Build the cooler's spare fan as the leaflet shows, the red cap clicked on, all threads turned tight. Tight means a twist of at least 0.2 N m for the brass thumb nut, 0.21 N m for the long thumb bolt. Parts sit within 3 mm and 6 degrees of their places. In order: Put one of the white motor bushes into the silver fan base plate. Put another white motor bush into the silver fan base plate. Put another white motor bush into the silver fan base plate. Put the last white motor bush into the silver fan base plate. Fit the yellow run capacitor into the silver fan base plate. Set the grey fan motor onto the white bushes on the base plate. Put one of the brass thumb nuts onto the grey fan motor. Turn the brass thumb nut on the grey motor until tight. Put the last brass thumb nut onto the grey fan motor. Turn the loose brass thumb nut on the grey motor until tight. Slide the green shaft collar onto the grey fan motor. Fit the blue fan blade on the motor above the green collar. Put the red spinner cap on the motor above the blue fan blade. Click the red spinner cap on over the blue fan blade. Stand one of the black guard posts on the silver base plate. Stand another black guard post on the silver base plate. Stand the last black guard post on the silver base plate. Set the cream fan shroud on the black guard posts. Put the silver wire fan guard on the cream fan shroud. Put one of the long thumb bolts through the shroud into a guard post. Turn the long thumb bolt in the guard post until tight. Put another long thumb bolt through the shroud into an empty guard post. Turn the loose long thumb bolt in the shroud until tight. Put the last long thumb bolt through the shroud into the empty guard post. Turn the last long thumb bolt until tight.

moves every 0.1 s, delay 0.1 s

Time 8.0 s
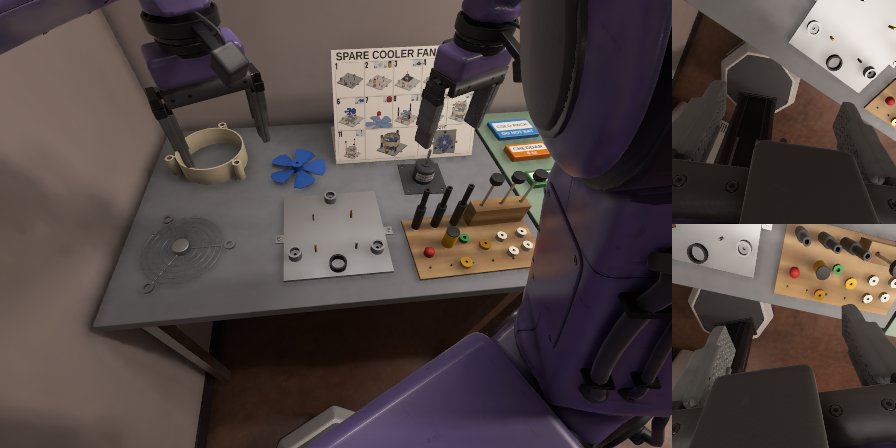C553 R541577349500600500586500551094e523508269 L459569329500600500586500551094e441521247 E470552

hold
R500497500 L500497500
R500490500e500491500 L500490500e500491500
R500481500e500482500 L500481500e500482500
R500473500e500474500 L500473500e500474500
R500470499e501473499 L500470499e501473500
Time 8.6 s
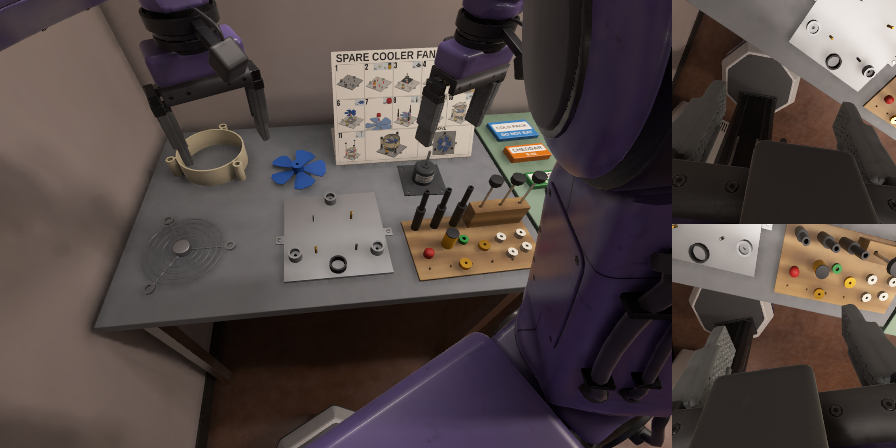C553 R541576349500600500586500551094e523508268 L459568329500600500586500551094e441521247 E470552

R500470499e501474499 L500470499e501474500
R500473500e501475500 L500473500e500475500
R500480500e499476501 L500480500e499475500
Re499483501 Le499482500
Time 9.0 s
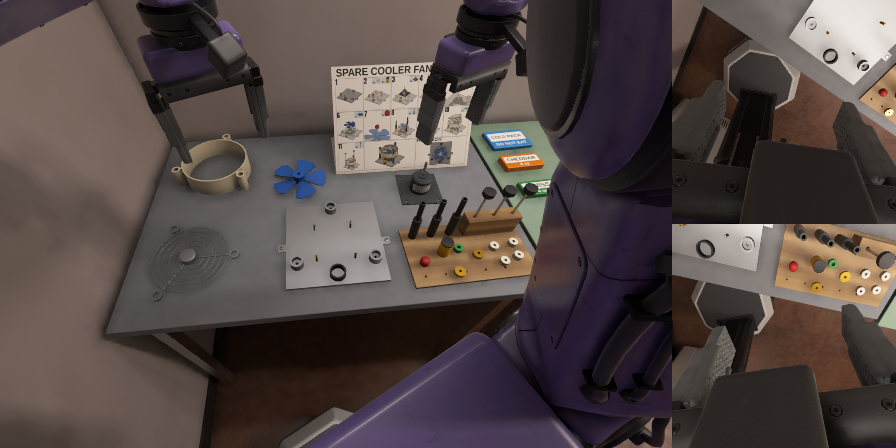C553 R541575349500600500586500551094e523508268 L459567329500600500586500551094e441521247 E470552

hold
L500500500
hold
hold
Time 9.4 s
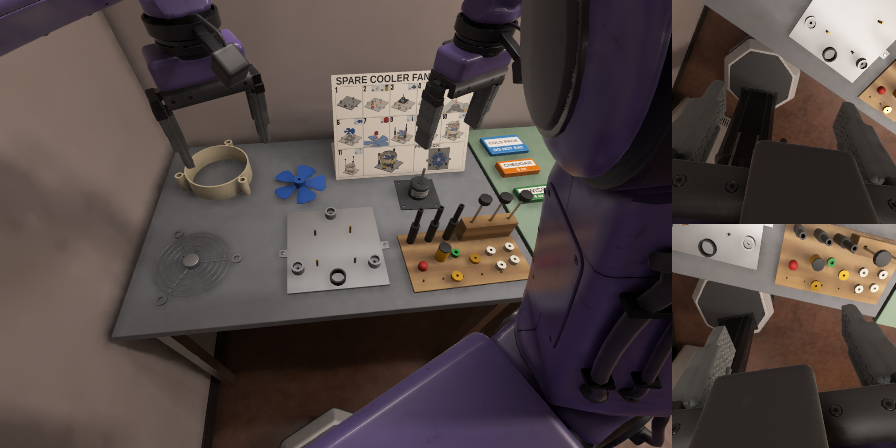C553 R541577349500600500586500551094e523508269 L459569329500600500586500551094e441521247 E470552

hold
hold
Le493501502
Le487504504
Le482506505
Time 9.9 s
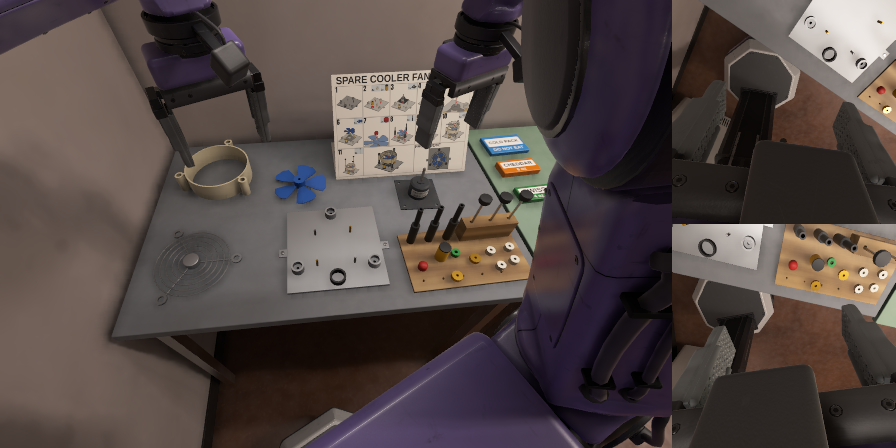C553 R541577349500600500586500551094e523508269 L459569329500600500586500551094e440521247 E470552

hold
hold
hold
hold
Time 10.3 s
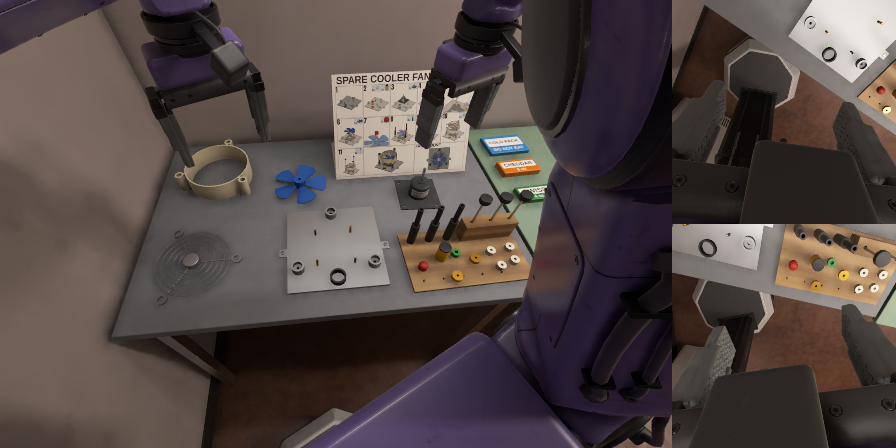C553 R541577349500600500586500551094e523508269 L459569329500600500586500551094e436522249 E470552

hold
B500500496
B500500489
B500500479
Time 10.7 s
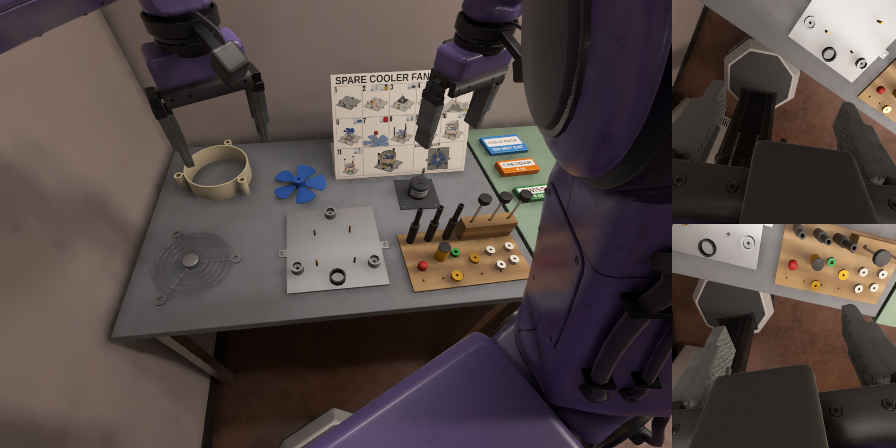C553 R541577349500600500586500551094e523508269 L459569329500600500586500551094e436522249 E470552

B500500469
R502500500 B500500461
L502500500 B500500453
B500500446
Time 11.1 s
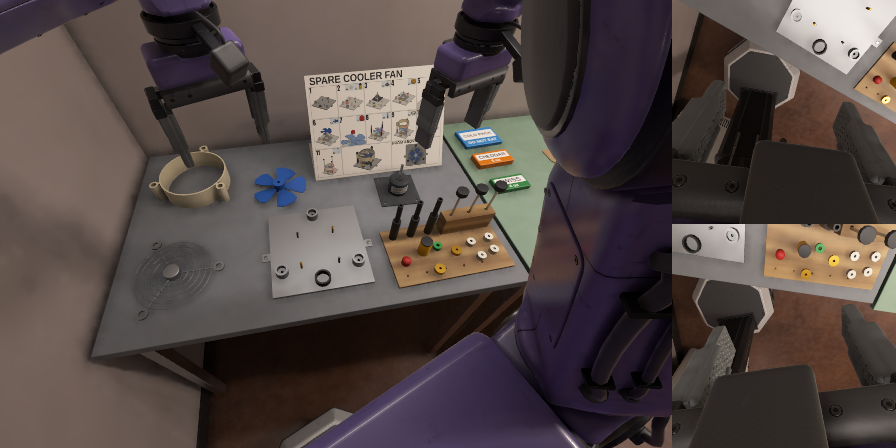C553 R541577349500600500586500551094e522508269 L459569329500600500586500551094e435522248 E470552

R501499499 L501500500 B500500439
B500500433
B500500427
B500500422
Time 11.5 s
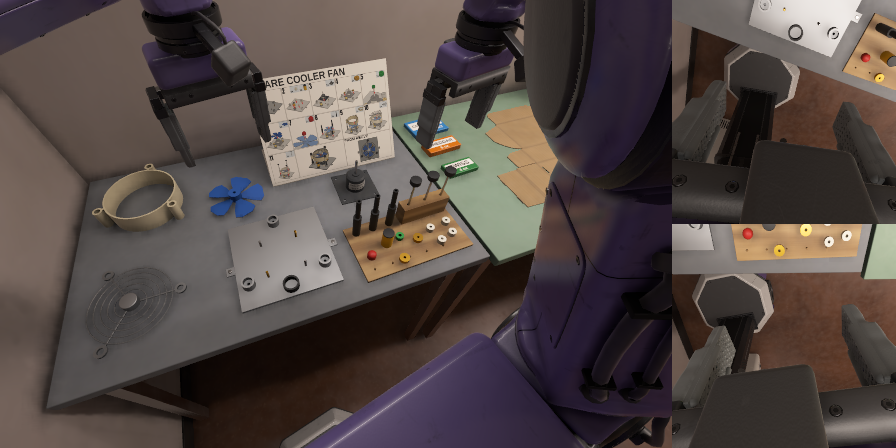C553 R541577349500600500586500551094e522508269 L460569329500600500586500551094e435522247 E470552

R501500500 B500500418
L501500500 B500500415
B500500413
B500500411
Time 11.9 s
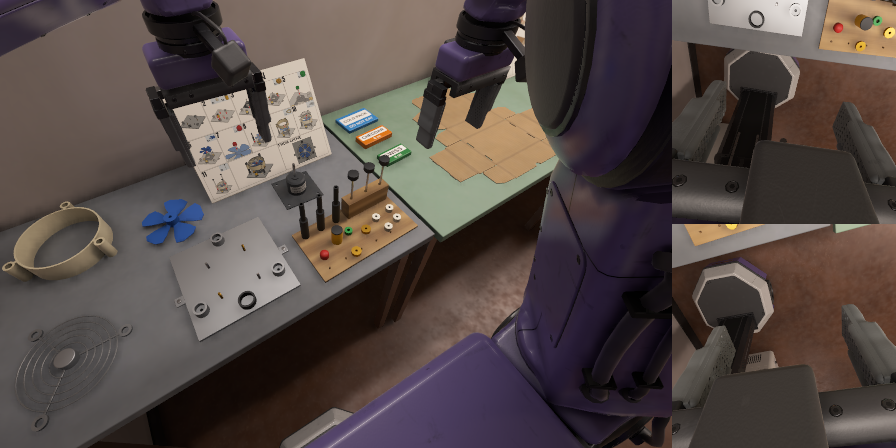C553 R541577349500600500586500551094e522508269 L460569329500600500586500551094e435523247 E470552

B500500410
B500500410
B500500412
R500500499 B500500415
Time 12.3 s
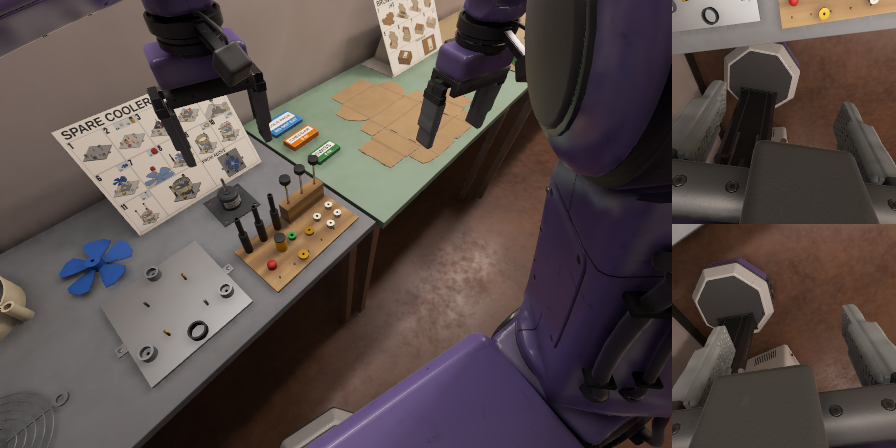C553 R541577349500600500586500551094e522508269 L460569329500600500586500551094e435523247 E470552

B500500418
B500500421
B500500426
B500500432
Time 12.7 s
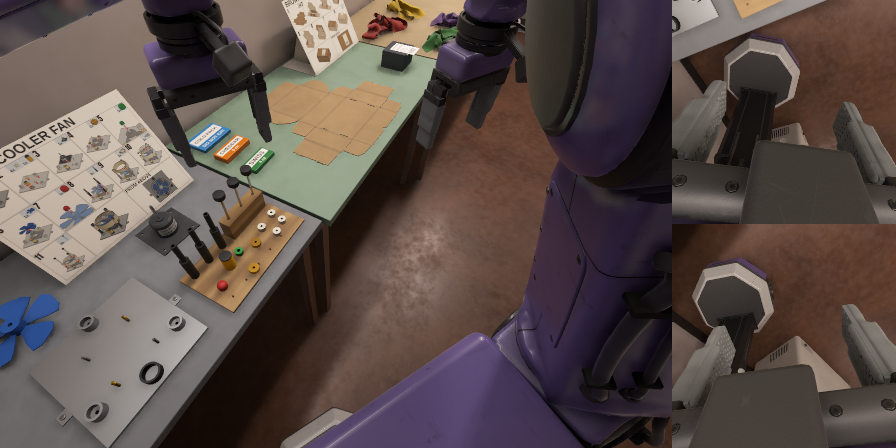C553 R541577349500600500586500551094e522508269 L460569329500600500586500551094e435523247 E470552

L499499499 B500500438
B500500445
B500500452
R498499500 B500500461
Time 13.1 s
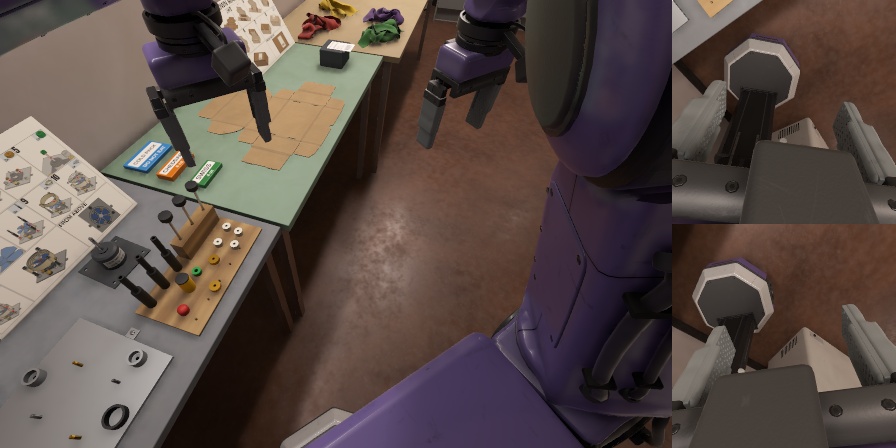C553 R541577349500600500586500551094e522508269 L460569329500600500586500551094e435523248 E470552

B500500469
L499500500 B500500478
B500500486
R498500500 L498500499 B502500494
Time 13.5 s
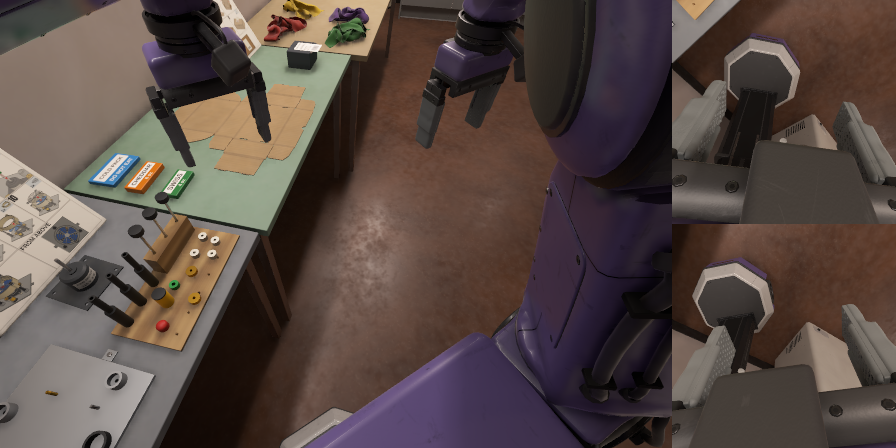C553 R541577349500600500586500551094e523508269 L460569329500600500586500551094e436523248 E470552

B510500499
B524500501
B539500501
B552500501
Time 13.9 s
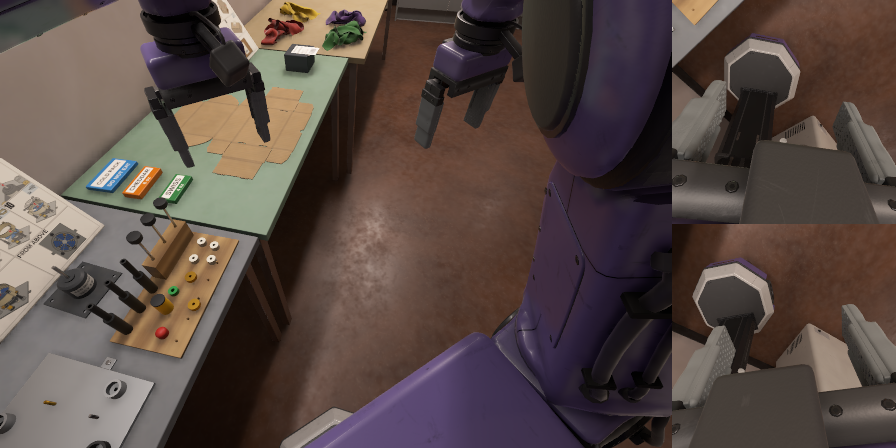C552 R540576350500600501586500551094e523508269 L459568329500600501586500551094e436523249 E470552

B560500501
B563500500
R500500500 B561500500
B556500500
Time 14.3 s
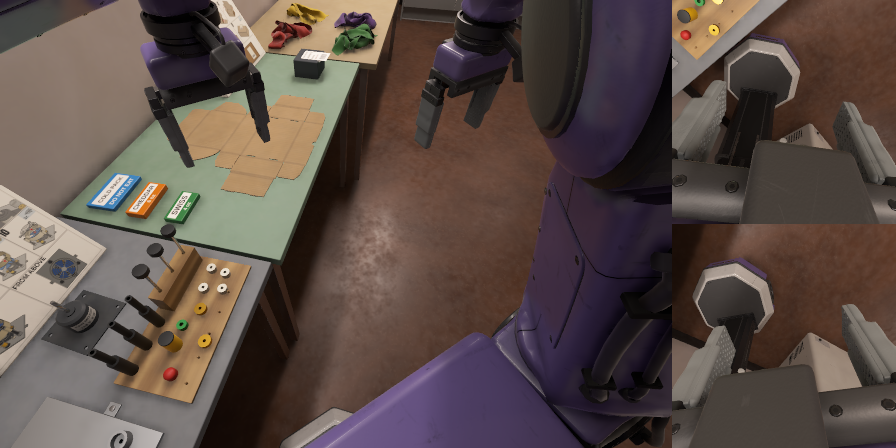C553 R541577349500600500586500551094e525508265 L459569329500600500586500551094e438522245 E470552

B546500500
B533500500
B517500500
B505500504
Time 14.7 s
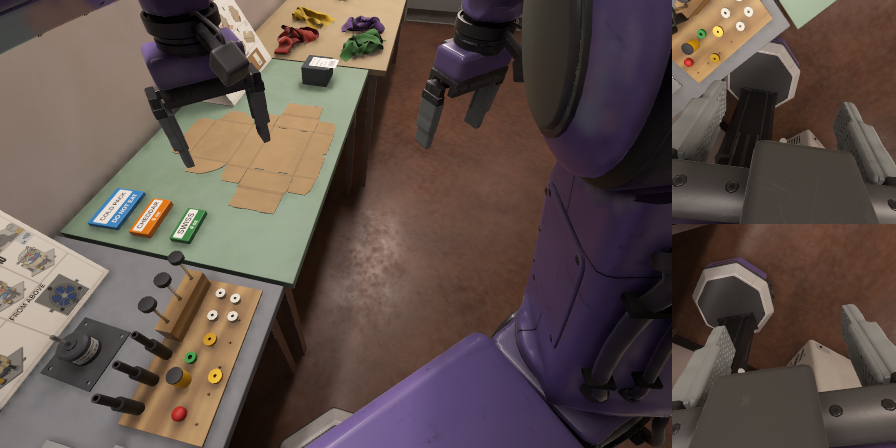C553 R541577349500600499586500551094e524508266 L459569329500600500586500551094e437522246 E470552

B499500512
B499500525
L498500499 B500500537
R495501503 B500500548
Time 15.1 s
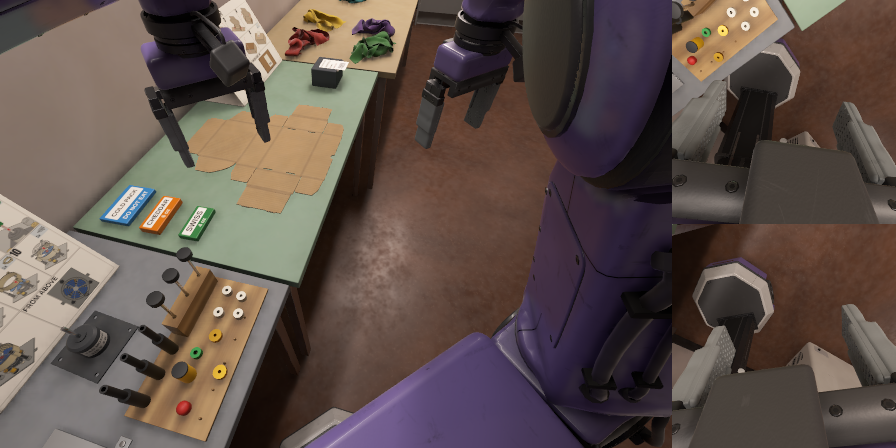C552 R541577350500600500586500551094e523508269 L459568329500600500586500551094e435522251 E470552

B500500558
B500500567
L500498497 B500500574
B500500578
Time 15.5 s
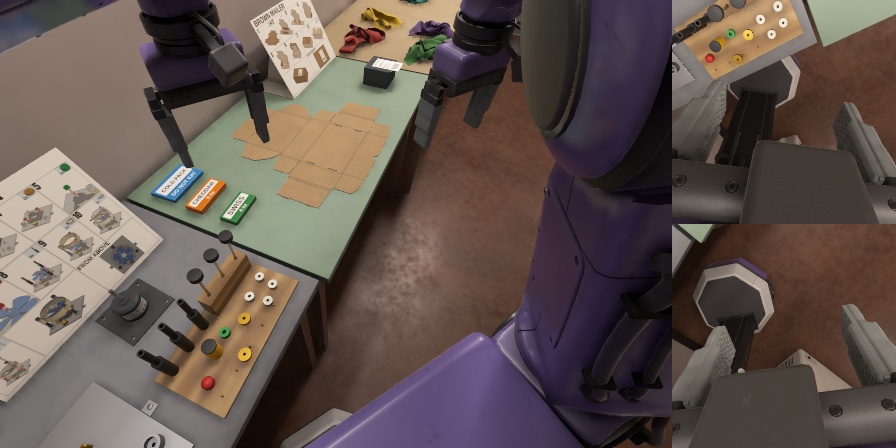C553 R540577349500600500586500551094e524508268 L459569329500600500586500551094e437522250 E470552

R499500500 B500500582
B500500585
R499500501 B500500586
B500500584
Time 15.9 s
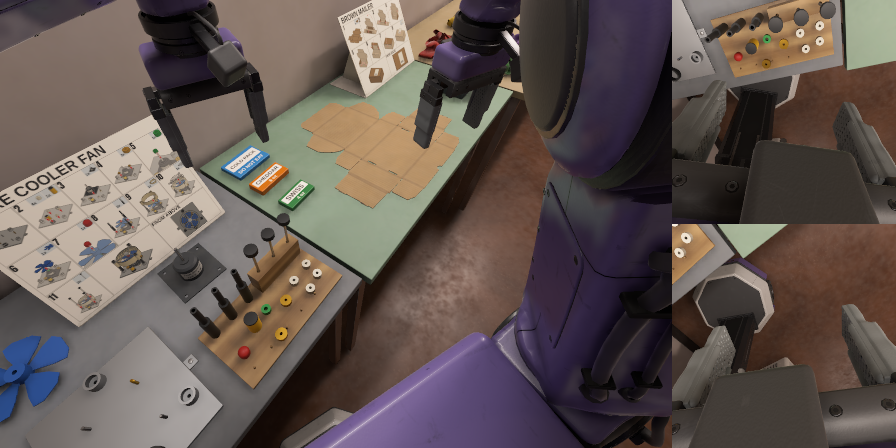C553 R540577350500600500586500551094e524508268 L459569329500600500586500551094e437522250 E470552

L500499498 B500500580
B500500575
B500500568
B500500560
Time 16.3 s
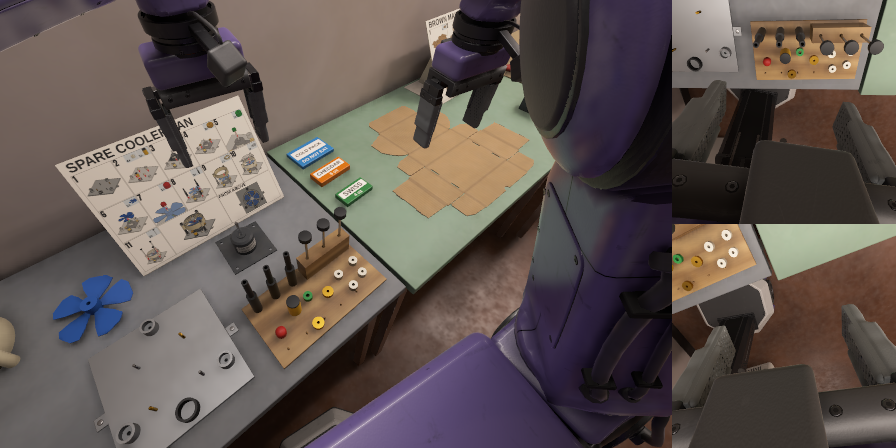C553 R540577350500600500586500551094e524508268 L459569329500600500586500551094e437522250 E470552

B500500550
L501500500 B500500539
R502500499 B500500528
L502500500 B500500516
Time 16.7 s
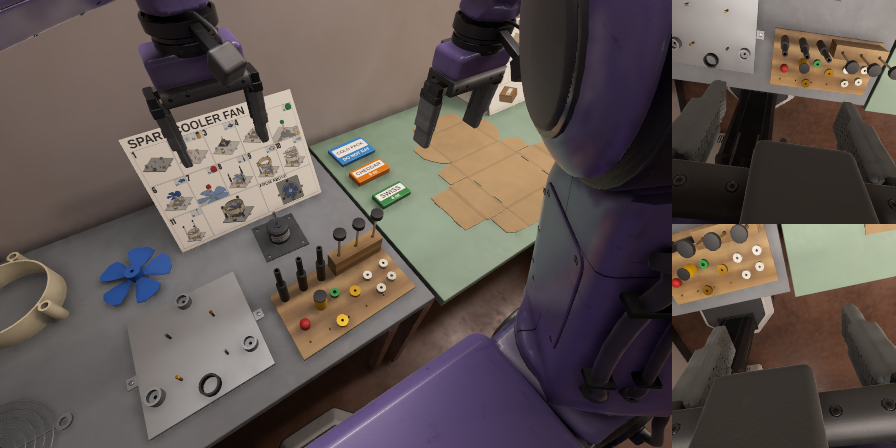C553 R540577350500600500586500551094e524508269 L459569329500600500586500551094e436522249 E470552

R503500500 L503500501
R502500500
hold
hold
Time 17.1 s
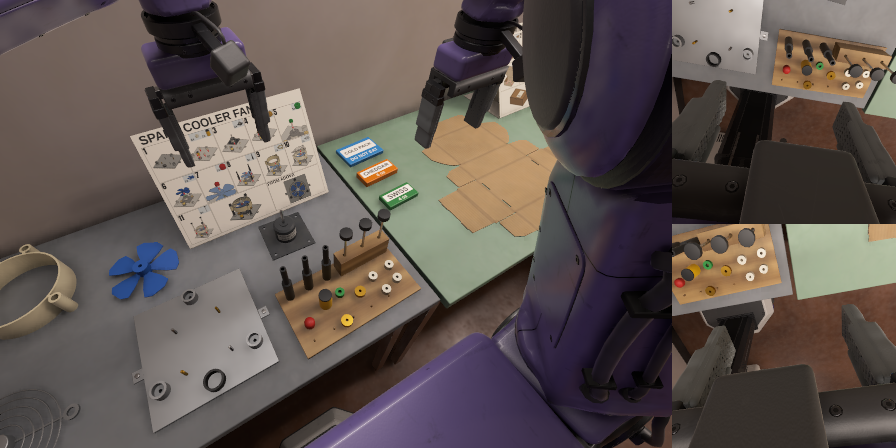C553 R541577349500600500586500551094e523508269 L459569329500600500586500551094e436522249 E470552

hold
hold
E507500
E529501
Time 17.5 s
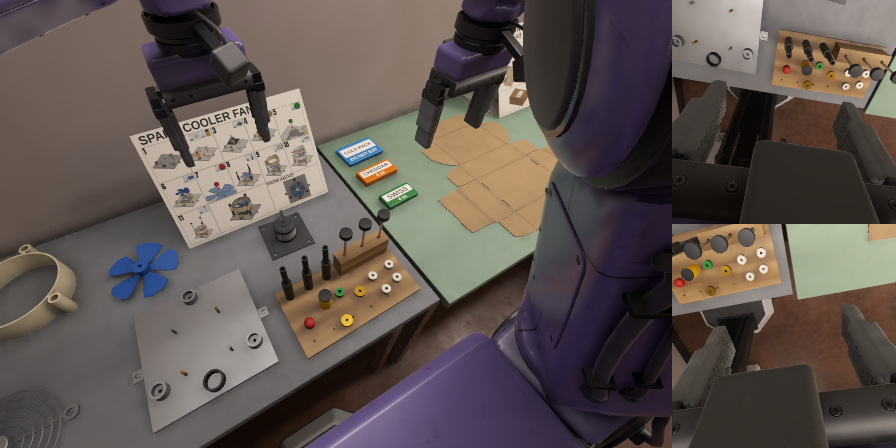C553 R541577349500600500586500551094e523508269 L459569329500600500586500551094e436523249 E470552

E561503
E594504
E615505
E616505
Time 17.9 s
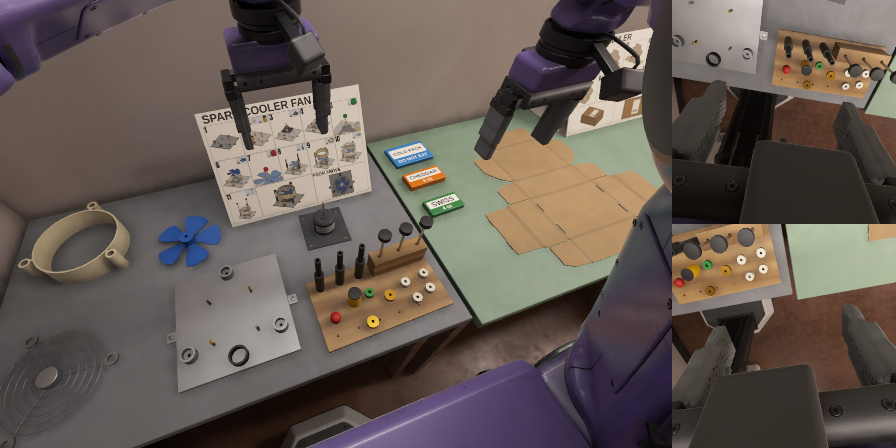C553 R569577335500600500596500529094e532508261 L485569335500600500596500528094e443522263 E484553

E597505
E563503
hold
hold
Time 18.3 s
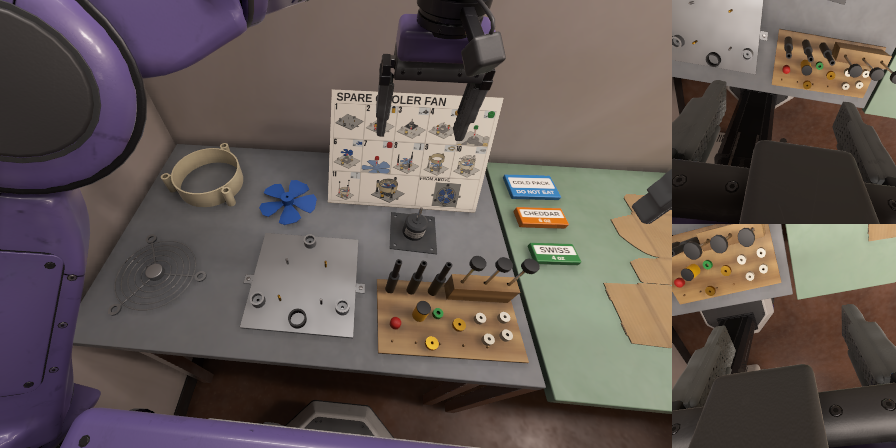C554 R605576301500600500600500491094e543507246 L527568332500600500600500490094e461522281 E506554

hold
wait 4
R498503500499500501500
R494512500496501503500e507500504
R488525500490502505500e516499508
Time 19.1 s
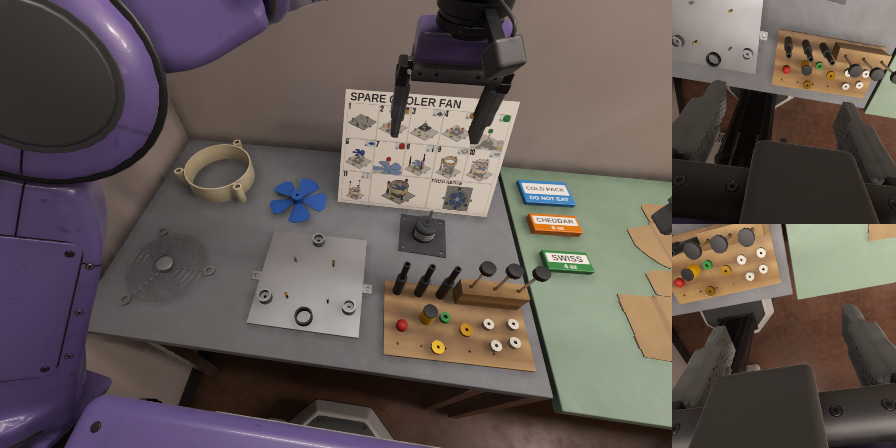C554 R606576298500600500599500488094e543507245 L529568332500600500599500488094e462522282 E508554

R481538500485504507500e525499512
R473548499480504509500e534501516
R465554497477505509500e541504519
R458556494474504509500e549507521
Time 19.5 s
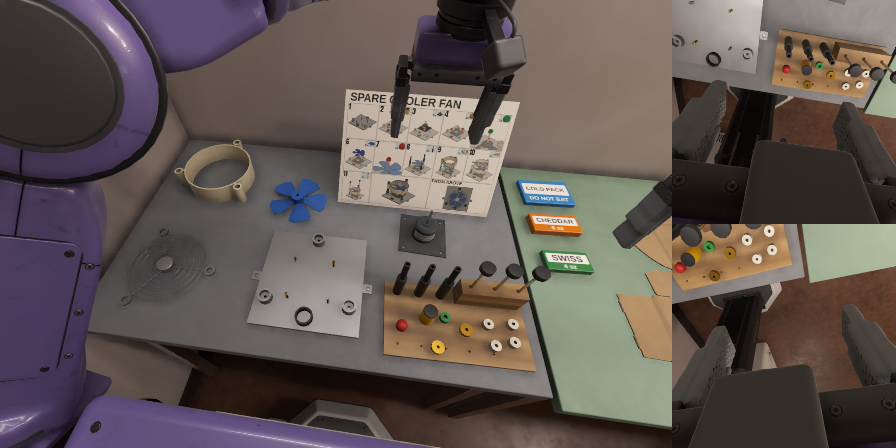C554 R600588298492598484599505484094e551507249 L529568332500600500599500488094e462522282 E508554

R452553492474503507500e554511522
R448548491476502505500e559516521
R447540492479501502500e560522519
R448531495484501500500e561527516
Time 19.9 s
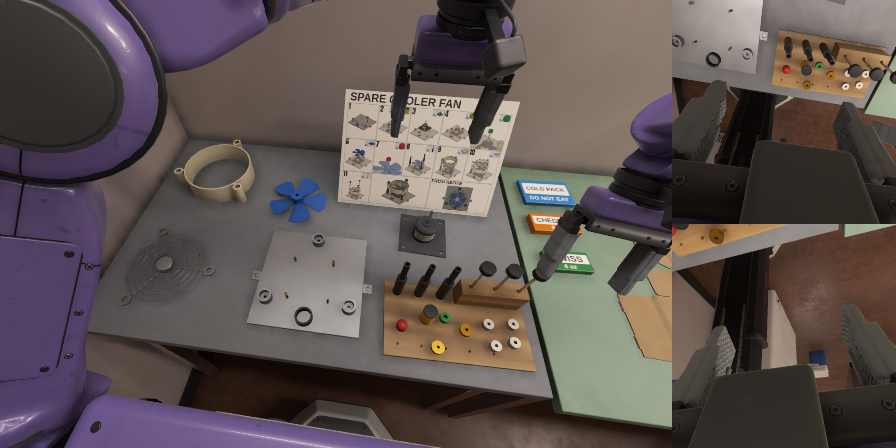C554 R584608295483587454597508478094e569511257 L529568332500600500599500488094e462522282 E508554

R452521499489501498500e560531512
R457512504495503497500e558533507
R463504508500506496500e554535503
R470497512504509496500e549534498
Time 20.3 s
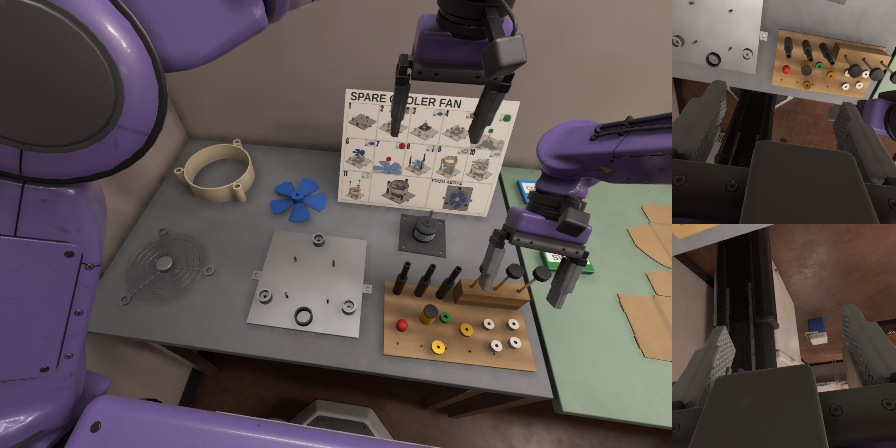C554 R567617294484579441597502476094e590521262 L529568332500600500599500488094e462522282 E508554

R478493515507511497500e543533495
R485491516508512497500e536530493
R491490515507512498500e529525492
R495491512506511498500e521520493
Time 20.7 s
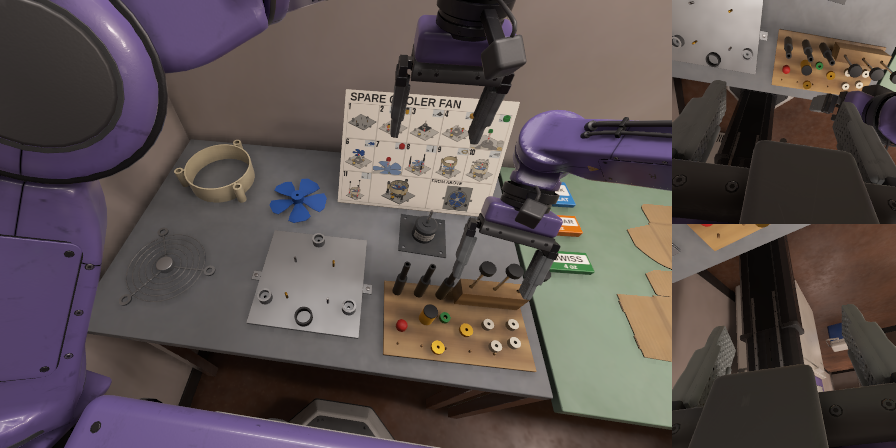C554 R558615299481583448594499465094e605533262 L529568332500600500599500488094e462522282 E508554

R498493509504508499500e514513494
hold
hold
R499500500
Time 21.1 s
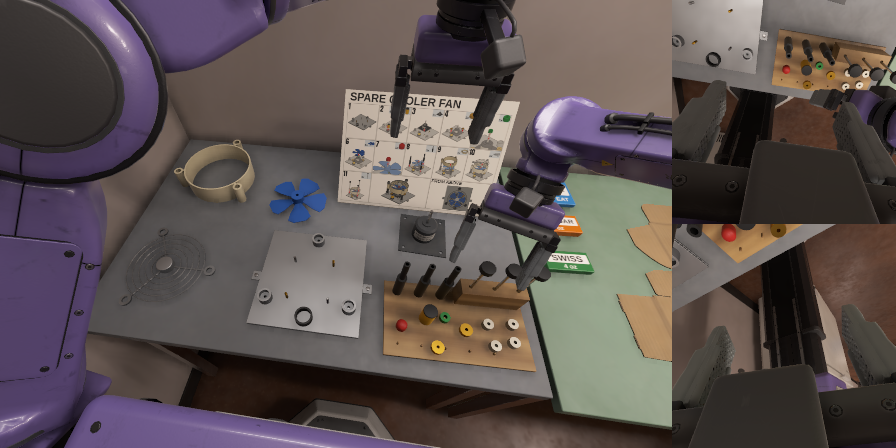C554 R556613303478587455589500455094e611538260 L529568332500600500599500488094e462522282 E508554

hold
hold
L498501500
L488504499501502500500
L475507498501505500500
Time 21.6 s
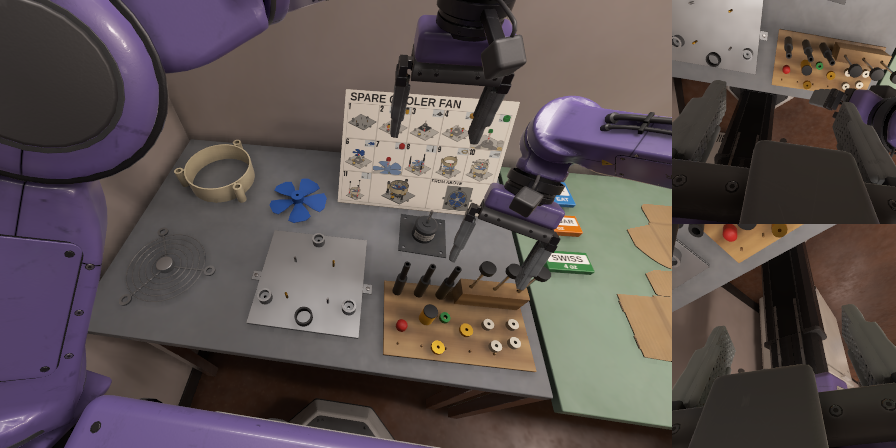C554 R556613303477586455589500455094e611538260 L529568332500600500599500488094e462522282 E508554

L459512497502509499500
L447516497503513499500
L440519497504516499500e435486495
L438519497505518499500e432493496
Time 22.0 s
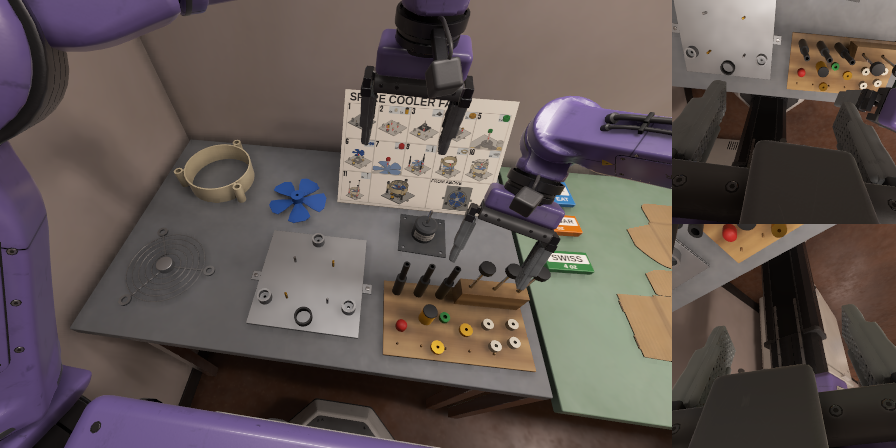C554 R556613303477586455589500455094e611538260 L517572331501600503598500479094e448516280 E508554

L438520496505520498500e429500496
L438520496505522498500e428507493
L437520496505523498500e427515492
L437520497505524497500
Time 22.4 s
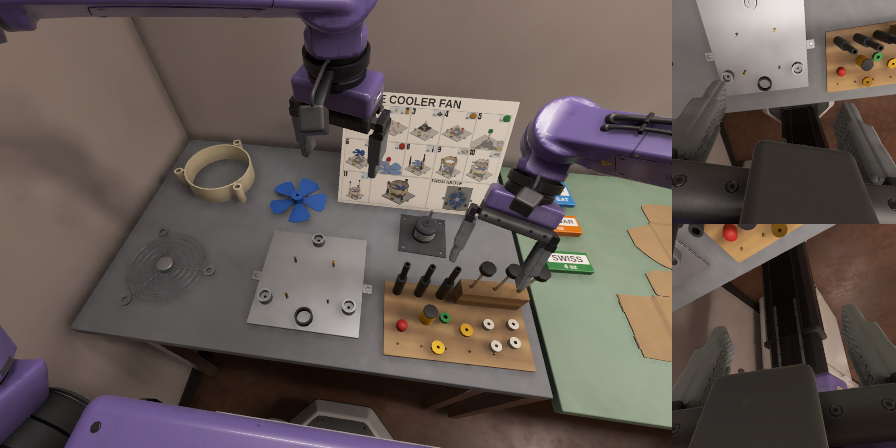C554 R556613303477586455589500455094e611538260 L495580329505600509590499456094e423515278 E508554

L438520497505525496500
L438520496505526496500
L439520496505526496500e430549483
L439520495504525496500e433563483
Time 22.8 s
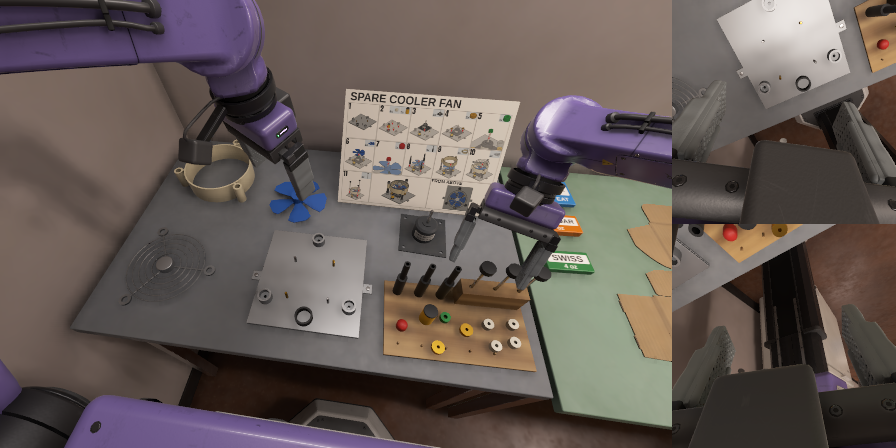C554 R556612303477586455589500455094e611538260 L473586328514598513572499430094e397525273 E508554

L439521495503525495500e439574480
L438521495502524495500e448578475
L437521495502524495500e460578471
L437520495502522496500
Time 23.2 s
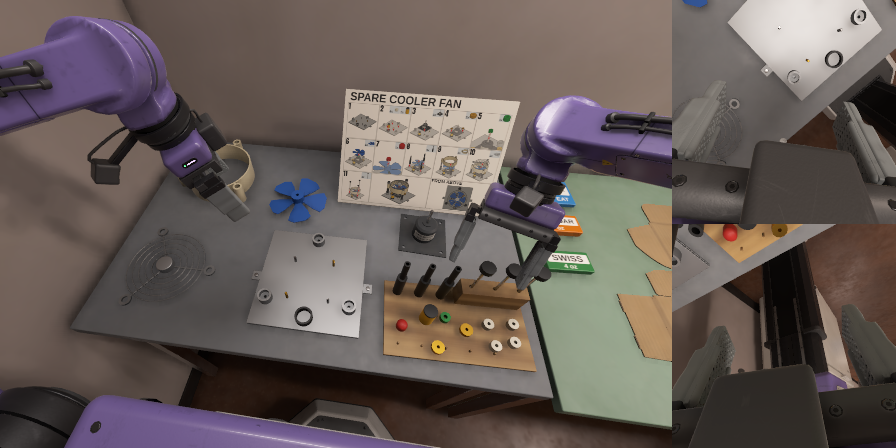C554 R556612303477586455589500455094e611538260 L452593326525596512546500411094e374550266 E508554

L437521495501521496500
L438520495501519496500
L440520495500517497500
L444518495500514497500
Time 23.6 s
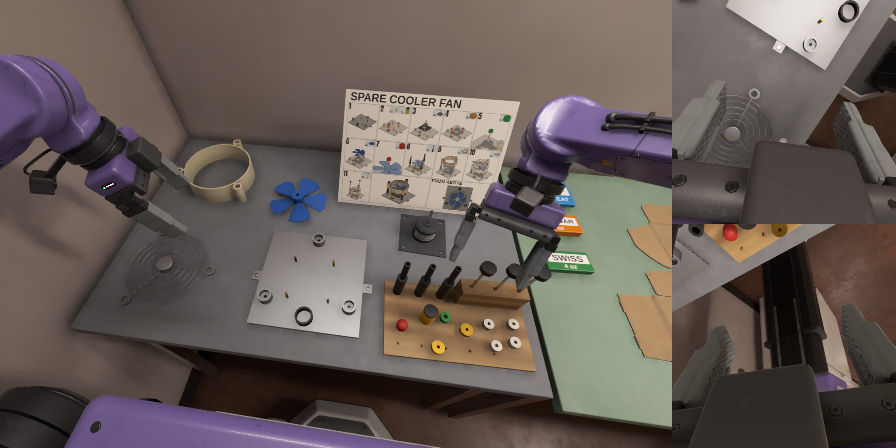C554 R556612303477586455589500455094e611538260 L430601324534594508521500402094e366575254 E508554

L453515496499511499500
L465511497499507499500
L479507498
hold
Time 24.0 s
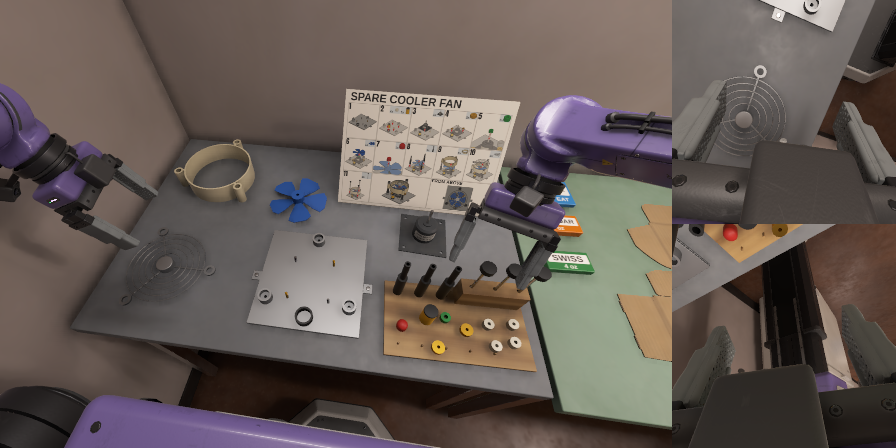C554 R556612303477586455589500455094e611538260 L413606322538592503506500400094e366587247 E508554

hold
hold
R505509497502498499460
R510519493504496498460
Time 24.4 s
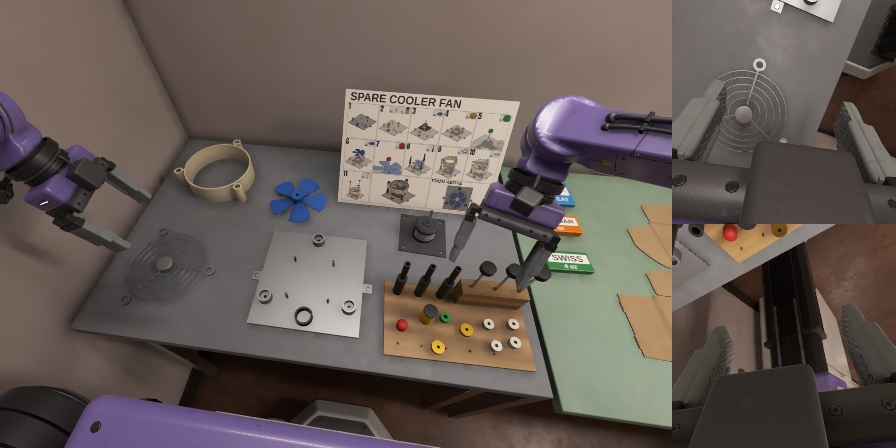C554 R556612303478586455589500455094e611538260 L411607321538593502505500400094e366588247 E508554

R517533488507493497460
R521541486510489496482e519518487
R525548484514486495500e522523483
R526550484516483495500e524526479
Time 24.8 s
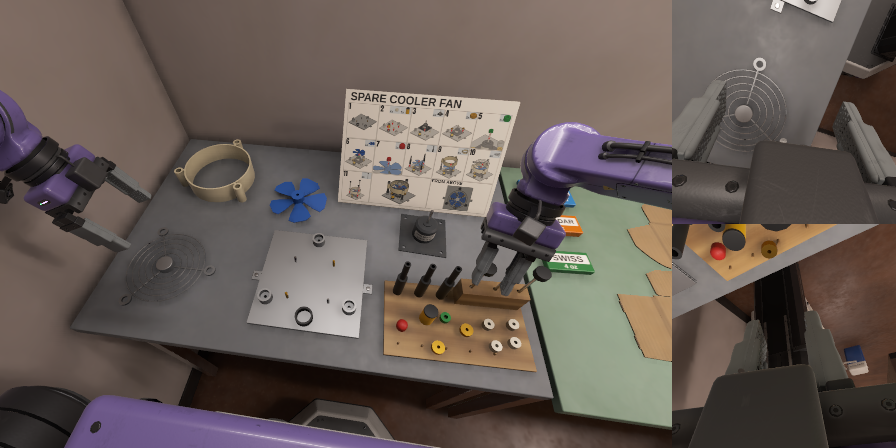C554 R562622299484590460592500462035e615542257 L411607321538593502506500400094e366588247 E508554

R527551485518482495500e524528475
R526551485519481495500e524533471
R525551485519482496500e524537465
R524550486518483498500e521542462
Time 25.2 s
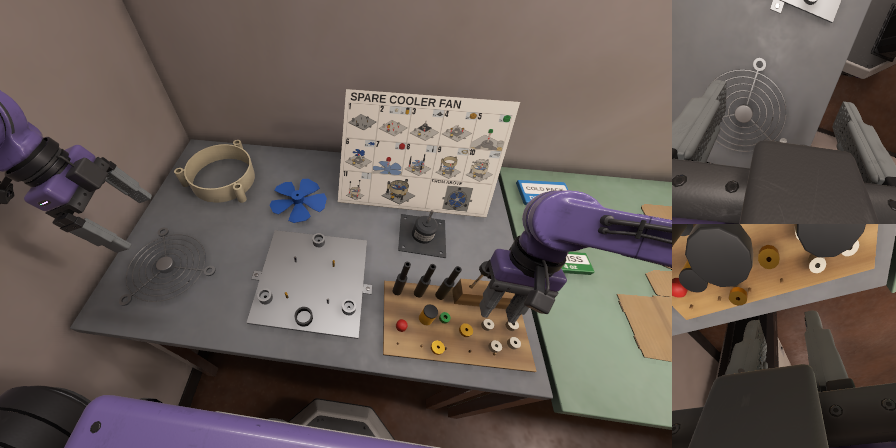C554 R571641294496597478598501483035e624552249 L411607321538593502506500400094e366588247 E508554

R521546487515486499500e517540462
R517541489511489499500e512536468
R511532492508493499500e506525479
R507524496505496499500e503513490 L499500500500501500500
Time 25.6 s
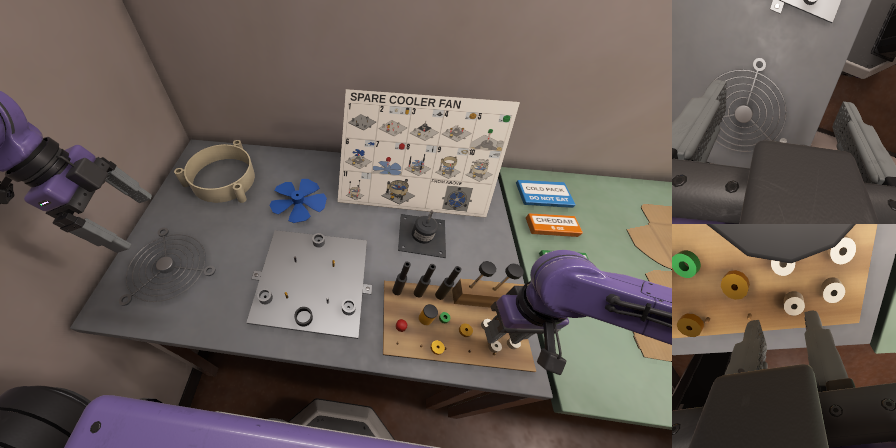C554 R578658289499600496600501501035e630566236 L410607321538593502506500400094e366588247 E508554

R503513499e500505499
R501506500
hold
hold
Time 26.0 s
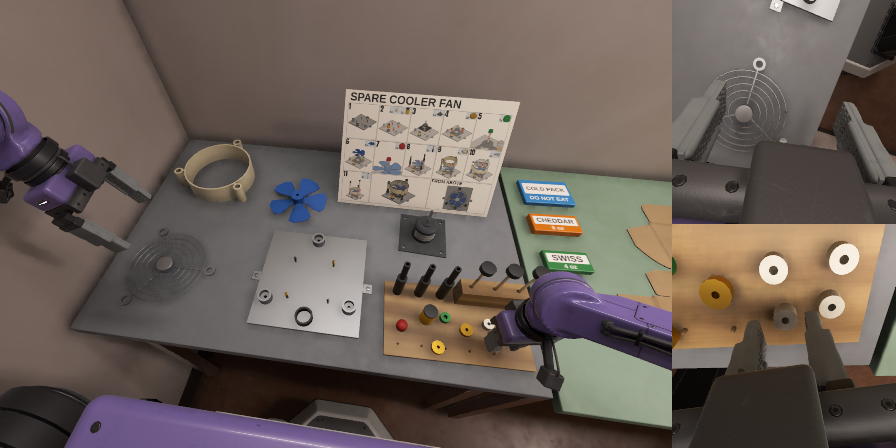C554 R580664288500600500600500505035e631570234 L410607321538593501505500400094e366588247 E508554

R501507500500499500500
R502513500
R501517500
R500514500
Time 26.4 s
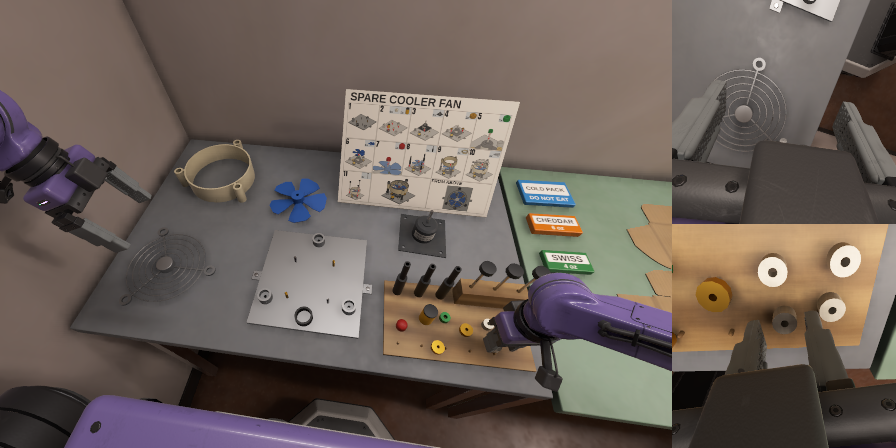C554 R580666288500600500600500505035e631570236 L410607321538593502505500400094e366588247 E508554

R500509500
hold
hold
R500500500500500500478
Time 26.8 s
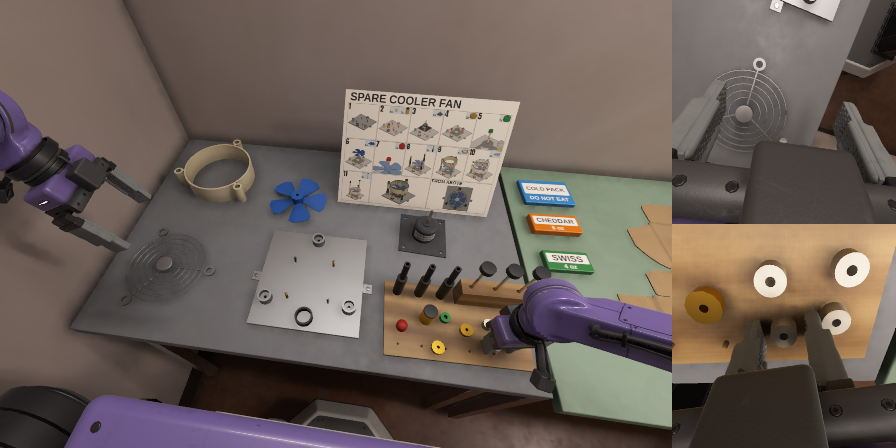C554 R580670288500600500600500506035e630569239 L410607321538593501505500400094e366588247 E508554

hold
hold
hold
R500500500499500500492
hold
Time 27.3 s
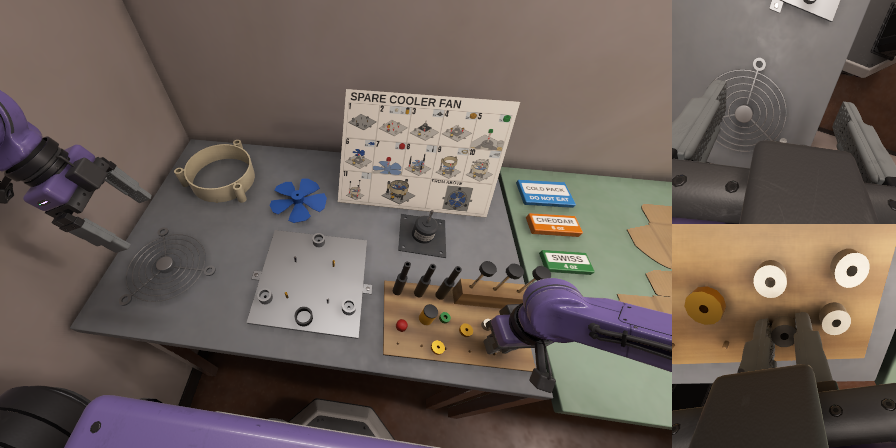C554 R581670288500600500600500506021e630569239 L410607321538593501505500400094e366588247 E508554

hold
hold
R494490500
R486481501
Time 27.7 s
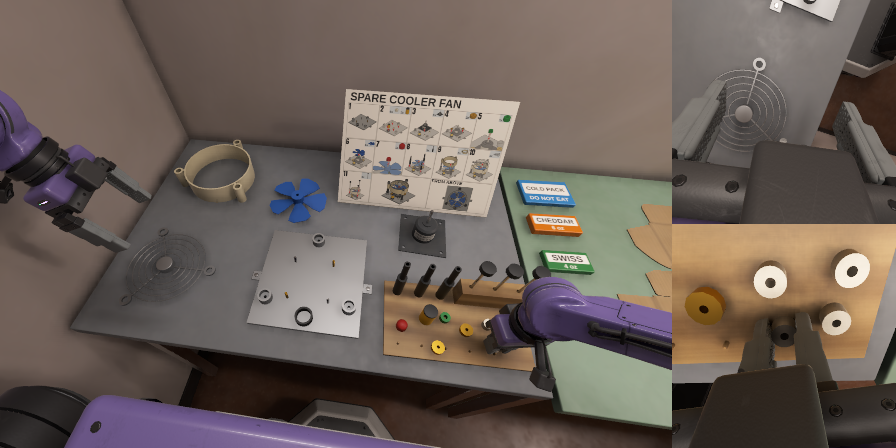C554 R580670288500600499600500506021e630568240 L410607321538593501505500400094e366588247 E508554

R468476503501501500500
R453480504500502500500e484475545 L500500500
R440486505500502500500e473475563
R435491505500502500500e465480567
